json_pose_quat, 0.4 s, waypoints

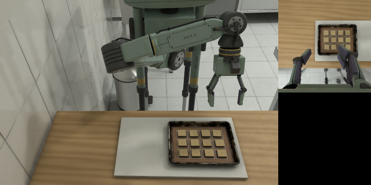R 562 171 156, 40 0 -92, -1 -100 0, 80. Camera 1178 -46 772, -73 -7 -68, -5 100 -6
{"arm": {"position": [0.562, 0.171, 0.156], "rotation": [0.001, -0.979, 0.003, -0.206], "gripper": 0.080}}

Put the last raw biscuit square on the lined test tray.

{"done": true}
